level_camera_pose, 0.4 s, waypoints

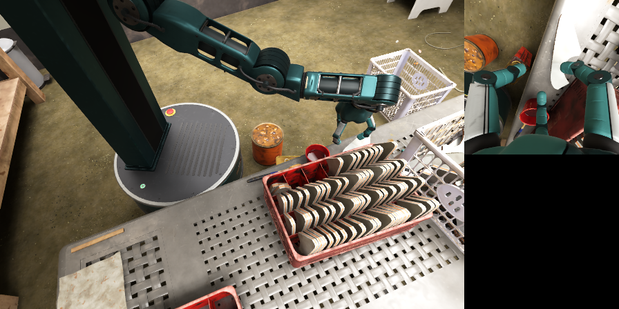R 301 647 515, 4 100 -1, 20 -2 -98, 63, tips 0 -38 153, 37 21 153, -33 19 153. Camera 697, -8 81 58, 99 10 0
R575662379504600499520498402063t500500500i500500500m500500500

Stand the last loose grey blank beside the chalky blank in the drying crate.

R577653380504600494489495401060i496498500
